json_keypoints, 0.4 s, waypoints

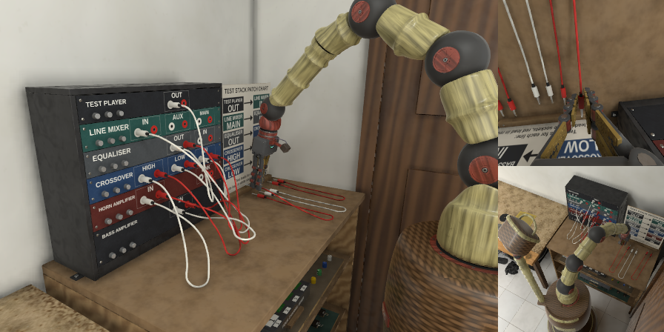R 576 -423 76, 18 -9 -98, 43 90 0, 12. Base. Camera 396 724 461, 18 -95 -27, -98 -18 0
{"arm": {"points": [555.0, -413.1, 193.2, 569.4, -438.0, 75.6, 583.4, -408.9, 75.6]}, "base": [0.0, 0.0, 0.000]}

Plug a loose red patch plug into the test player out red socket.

{"arm": {"points": [560.1, -315.6, 329.0, 576.6, -334.2, 211.2, 584.6, -315.9, 211.1]}, "base": [0.2, 0.0, 0.000]}
